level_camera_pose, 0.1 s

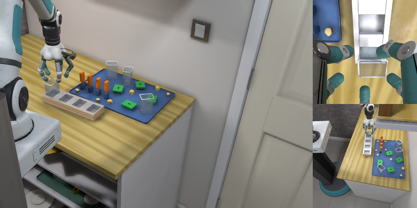R -371 767 1305, 0 100 1, -99 0 -17, 69, tips 0 -40 147, 38 -12 146, 26 37 147, -24 33 147, -42 -13 147. Base. Camera 894, 4 56 83, 100 -8 0
R407692576500600501401500483069t500500500i500500500m500500500r500500500l500500500 B500500500

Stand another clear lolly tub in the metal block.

R417691582500600500401500488070t500498500i501499500m500499500r499501500l501500500
